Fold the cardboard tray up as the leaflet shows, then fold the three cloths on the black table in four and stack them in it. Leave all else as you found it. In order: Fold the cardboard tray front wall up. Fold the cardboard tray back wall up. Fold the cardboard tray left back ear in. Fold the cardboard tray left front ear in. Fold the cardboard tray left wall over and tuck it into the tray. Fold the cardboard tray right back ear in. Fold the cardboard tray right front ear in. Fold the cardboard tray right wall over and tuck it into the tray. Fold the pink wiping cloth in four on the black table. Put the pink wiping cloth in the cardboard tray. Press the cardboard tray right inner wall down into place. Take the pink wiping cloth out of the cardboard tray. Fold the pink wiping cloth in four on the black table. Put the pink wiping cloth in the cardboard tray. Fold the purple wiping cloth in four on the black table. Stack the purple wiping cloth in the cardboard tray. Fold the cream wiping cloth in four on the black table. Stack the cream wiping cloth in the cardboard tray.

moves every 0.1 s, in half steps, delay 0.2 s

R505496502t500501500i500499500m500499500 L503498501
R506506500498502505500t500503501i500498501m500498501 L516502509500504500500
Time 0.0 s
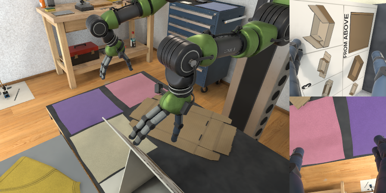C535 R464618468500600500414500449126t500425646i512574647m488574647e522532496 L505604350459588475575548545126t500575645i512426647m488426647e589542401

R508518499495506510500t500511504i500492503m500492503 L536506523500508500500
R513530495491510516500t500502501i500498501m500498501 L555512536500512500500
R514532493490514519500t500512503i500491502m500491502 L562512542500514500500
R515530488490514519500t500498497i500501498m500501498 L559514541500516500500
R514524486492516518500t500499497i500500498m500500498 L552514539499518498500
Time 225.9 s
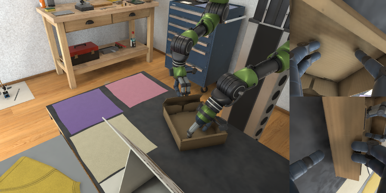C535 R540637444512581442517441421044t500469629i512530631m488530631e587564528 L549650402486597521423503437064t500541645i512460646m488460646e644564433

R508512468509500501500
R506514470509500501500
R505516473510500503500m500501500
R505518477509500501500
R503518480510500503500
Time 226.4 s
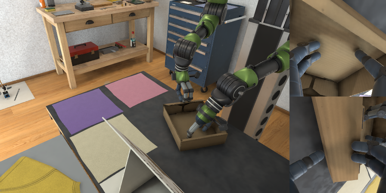C535 R541639437511584447518446418045t500469629i512531630m488530631e583563522 L549650402486597521423503437064t500541645i512460646m488460646e644564433

R502518487513500502500
R501518491518500504500i500499500
R500518494522500503500m500500501
R501516496523500505500i500500501
R501516497523500505500t500503499i500498500m500498500
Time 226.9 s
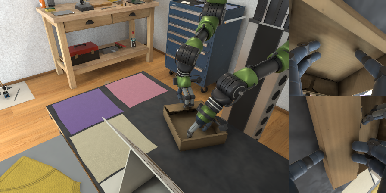C535 R542643433510588454519453414045t500469629i512531630m488530630e580562516 L549650402486597521423503437064t500541645i512460646m488460646e644564433

R499516498523500505500t500507498i500496499m500495499
R499516498523500505500t500510497i500493498m500493498
R500516500523500505500t500504499i500496499m500496499
R499516498521500505500t500500501i500499500m500499500
R499518498520500503500t500499501i500501500
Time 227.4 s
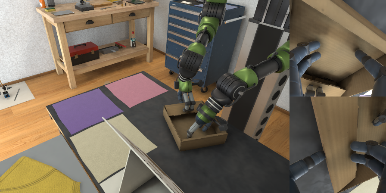C535 R542646433506595470520469407038t500473628i512528630m488528630e577561507 L549650402486597521423503437064t500541645i512460646m488460646e644564433

R500518500518500504500
R500518500518500504500i500501501
R501516502516500503500
R499514504513500502500
R499512504511500500500
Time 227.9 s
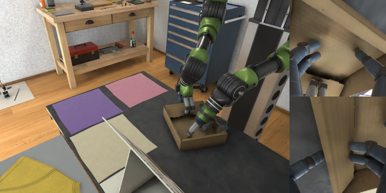C535 R542649434503599484521484404038t500472629i512528629m488527629e574558499 L549650402486597521423503436064t500541645i512460646m488460646e644564433

R499510504509500501500
R499508504 Li500496504
Rt500503500i500498500m500498501
hold
Rm500497500
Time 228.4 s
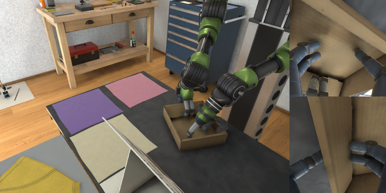C535 R541651434502600491521491403038t500472629i512528630m488528629e573556493 L549650402486597521423503436064t500541645i512460646m488460646e644564433

Rt500502499i500497499m500497500
hold
Rm500496500 Li500497502
hold
Ri500498500
